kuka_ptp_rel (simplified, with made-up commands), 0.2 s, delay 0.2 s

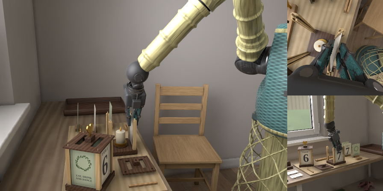R joints 131 -10 -35 111 21 -35 87, 615 -503 900, -19 -28 -94, -82 57 0, 18. Torso joints 602. Base. Camera 1324 176 1275, -73 -63 -26, -66 75 3

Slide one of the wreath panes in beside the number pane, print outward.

PTP_REL {A1 1.62, A2 -0.51, A3 -0.77, A4 0.01, A5 -0.59, A6 -1.76, A7 -0.35}
